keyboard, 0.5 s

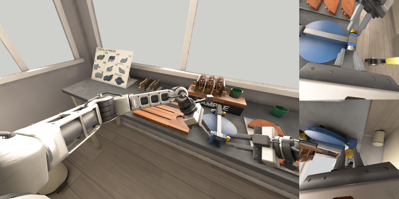R 321 377 267, -53 59 61, -43 43 -79, 24. L 247 379 311, 63 71 -31, -47 2 -88, 26. Base. Head 24 34. Camera 437, 0 56 83, 100 0 0

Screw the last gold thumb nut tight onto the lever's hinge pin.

R> a1 f1 s1 i25 l13 x24 L> d2 k24 j12 x12
